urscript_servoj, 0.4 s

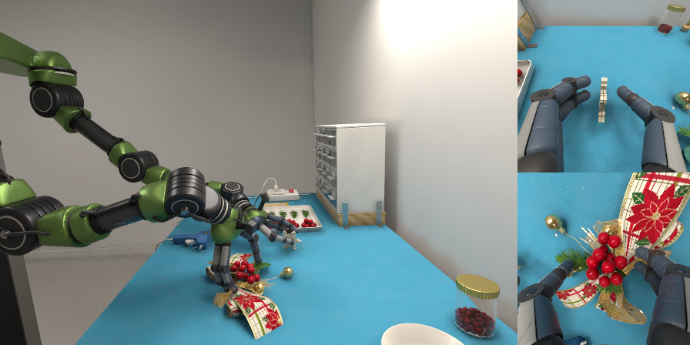R joints 4 32 74 39 -72 116, 746 -198 40, 25 4 -97, -55 -82 -18, 88, tips 0 -53 145, 12 52 146, -12 52 146. L joints -11 45 33 74 -46 19, 866 -18 41, 87 -23 -44, -26 -97 0, 37, tips 0 28 145, 12 -27 146, -12 -27 146. Torso joints 545. Camera 808 -790 364, -3 99 -17, 100 2 -6
servoj([0.0774, 0.5543, 1.2960, 0.6794, -1.2564, 2.0173]) # right
rq_move(77) # right
set_thumb([0.000, -0.053, 0.145]) # right
set_index([0.012, 0.052, 0.146]) # right
set_middle([-0.012, 0.052, 0.146]) # right
servoj([-0.1921, 0.7836, 0.5808, 1.2935, -0.7987, 0.3401]) # left
rq_move(180) # left
set_thumb([0.000, 0.028, 0.145]) # left
set_index([0.012, -0.027, 0.146]) # left
set_middle([-0.012, -0.027, 0.146]) # left
set_torso([0.545])

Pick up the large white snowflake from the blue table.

servoj([0.1059, 0.5557, 1.2870, 0.7531, -1.2775, 1.9688]) # right
rq_move(108) # right
set_thumb([0.000, -0.043, 0.145]) # right
set_index([0.012, 0.044, 0.146]) # right
set_middle([-0.012, 0.043, 0.146]) # right
servoj([-0.1898, 0.7785, 0.5938, 1.2916, -0.8056, 0.3534]) # left
rq_move(205) # left
set_thumb([0.000, 0.020, 0.145]) # left
set_index([0.012, -0.020, 0.146]) # left
set_middle([-0.012, -0.020, 0.146]) # left
